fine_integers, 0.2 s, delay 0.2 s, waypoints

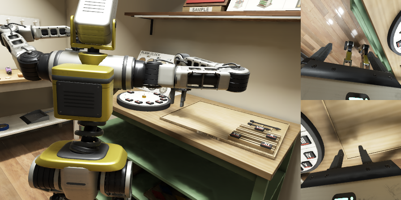R 260 -353 80, 0 0 -100, -65 -76 0, 47. L 360 162 171, 0 0 -100, 0 -100 0, 110. Base. Camera -744 -204 388, 96 -2 -29, 1 -100 8
25961,-35315,8025,-29436,10963,-20,4678,36012,16244,17104,31399,28,-8,11000,0,0,0

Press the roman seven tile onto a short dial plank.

19419,-43297,8044,-29224,11477,63,4678,36028,16185,17170,31409,26,8,11000,0,4,2
